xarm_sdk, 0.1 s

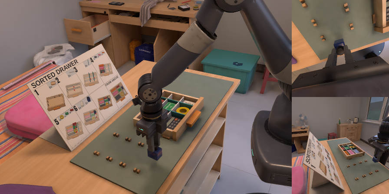R 490 116 99, 0 -1 -100, -36 -93 1, 23. Base. Camera 284 801 741, 26 -81 -53, -96 -26 -7
arm.set_servo_cartesian([489.9, 116.2, 98.6, 179.7, 0.0, -21.2])
arm.set_gripper_position(176)
base.move(0.0, 0.0, 0.0)

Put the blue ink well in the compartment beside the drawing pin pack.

arm.set_servo_cartesian([489.6, 107.2, 124.3, 179.6, 0.1, -21.2])
arm.set_gripper_position(131)
base.move(-0.2, 0.0, 0.0)
